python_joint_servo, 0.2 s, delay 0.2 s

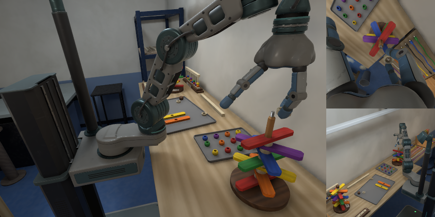R joints 11 33 22 51 0 108 47, 501 -309 311, 0 0 -100, -4 -100 0, 140, tips 0 -126 136, 32 0 163, 0 33 163, -126 0 136. Torso joints 589. Base. Camera 178 -643 498, 14 90 -42, 98 -19 -8
arm.servo_j([0.199, 0.581, 0.377, 0.885, 0.008, 1.881, 0.823])
arm.gripper.move(0.140)
arm.move_thumb(0.000, -0.126, 0.136)
arm.move_index(0.032, 0.000, 0.163)
arm.move_middle(0.000, 0.033, 0.163)
arm.move_ring(-0.126, 0.000, 0.136)
torso.move(0.589)
base.move(0.000, 0.000, 0.000)

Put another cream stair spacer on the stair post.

arm.servo_j([0.097, 0.647, 0.297, 1.052, 0.009, 1.794, 0.857])
arm.gripper.move(0.137)
arm.move_thumb(0.000, -0.126, 0.135)
arm.move_index(0.030, 0.000, 0.162)
arm.move_middle(0.000, 0.030, 0.162)
